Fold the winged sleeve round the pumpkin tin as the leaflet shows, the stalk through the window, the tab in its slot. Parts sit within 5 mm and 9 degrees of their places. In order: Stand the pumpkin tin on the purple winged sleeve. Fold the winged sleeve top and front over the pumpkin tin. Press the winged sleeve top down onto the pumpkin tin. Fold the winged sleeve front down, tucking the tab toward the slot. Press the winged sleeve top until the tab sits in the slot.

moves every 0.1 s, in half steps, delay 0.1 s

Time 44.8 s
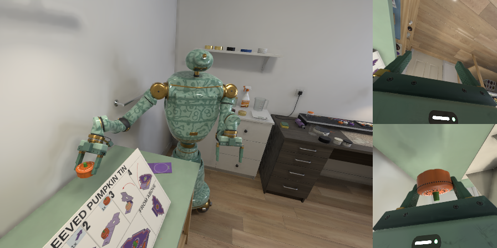C526 R401635385485575436597499477075e410627486 L568639421499590456600500497110e575642495

B525556443
B527559440
B527560439
B527559441
B526556443
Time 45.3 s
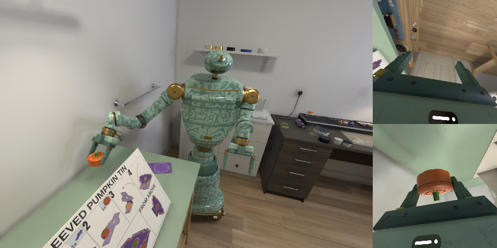C526 R403635405472575441590499456075e434627500 L573639403489590457597500476110e596642474

R500500500 B523552447
B520547454
B517539461
B513530469
B508521479
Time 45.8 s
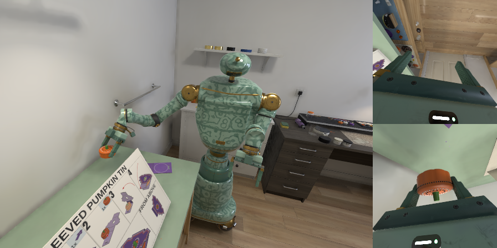C526 R409635420461575447580499440075e456627509 L575639387481590460591500458110e610642452

B504511490
hold
hold
hold
hold
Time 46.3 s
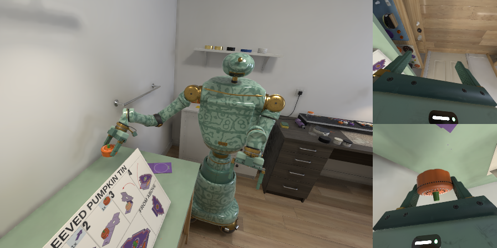C526 R409636424459575449578499437075e461627510 L575639384480590461589500454110e613642447

hold
hold
R506498501
R530498502500496500500
R556500503500494500500
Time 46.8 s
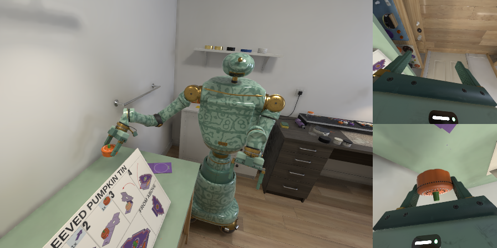C526 R411635424459575448578499437075e461627510 L575639384480590461589500454110e613642447

R579502503500492500500
R592502498500490500500
R598504495500490500500
R601506494501490498500e526524502
R600508491501490498500
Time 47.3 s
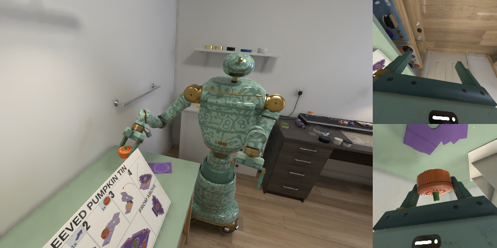C526 R431636423462575445582500443075e466632514 L575639384480590461589500454110e613642447

R602508488501490498500
R601508485500490500500
R599508484500490500500
R600508482501490498500
R599506480500490500500
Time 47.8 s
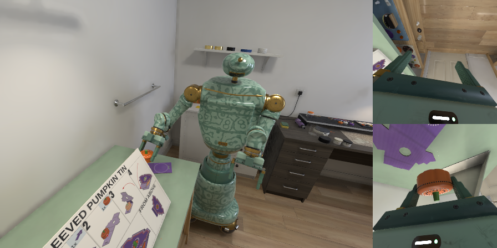C526 R458639420467575443587500450075e473638511 L575639384480590461589500454110e613642447

R600506478500490500500
R599504475500490500500
R596504473500490500500
R591504473500490500500
R579502474498490499500
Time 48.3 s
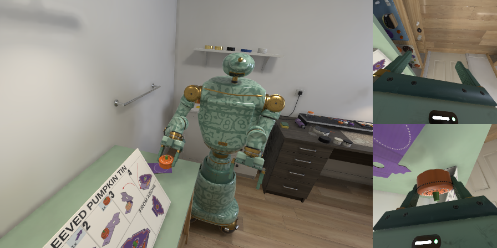C526 R488641412473575440591501459075e485644501 L575639384480590461589500454110e613642447

R562500477498490499500
R536498486
R513498495501498498500
hold
hold
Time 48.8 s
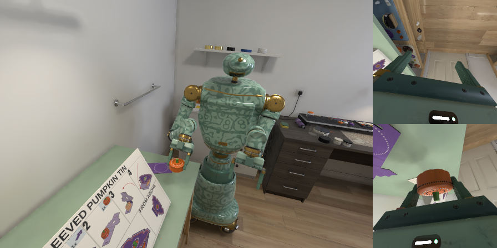C526 R499641408477575439593500464075e492646494 L575639384480590461589500454110e613642447

hold
B501501495
B501503486
B502504477
B503505468
B503507458
